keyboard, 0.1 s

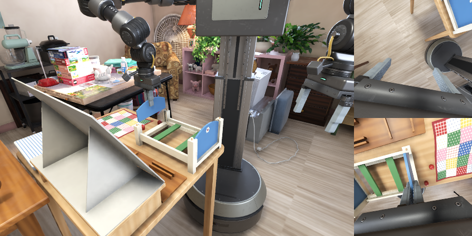R -125 323 778, 3 100 3, -77 0 64, 5. L 372 260 490, -17 99 -3, -14 0 99, 110. Base. Camera 491, -1 46 89, 100 3 0

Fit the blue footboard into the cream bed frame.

R> x5
